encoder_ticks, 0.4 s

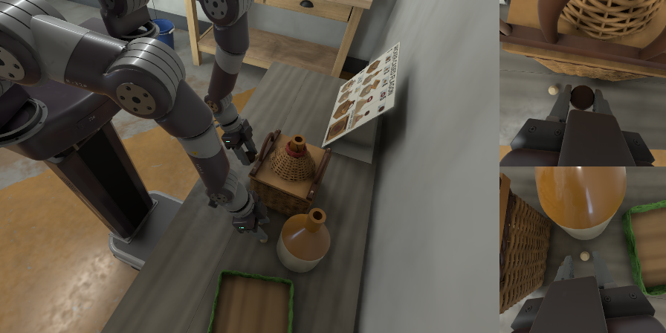R joints -15 66 26 75 1 -15 0, 552 -61 82, 46 12 -88, 24 -97 -1, 38. L joints -5 58 35 102 1 -44 -1, 422 159 85, 48 -3 -88, -9 -100 -1, 43. Torso joints 888. Base. Camera 603 -359 766, -19 56 -80, 93 38 4
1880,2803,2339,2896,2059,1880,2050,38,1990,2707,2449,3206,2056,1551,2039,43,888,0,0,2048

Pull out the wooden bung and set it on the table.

1880,2803,2339,2896,2058,1881,2051,38,1989,2816,2446,3104,2056,1547,2039,33,888,0,0,2048
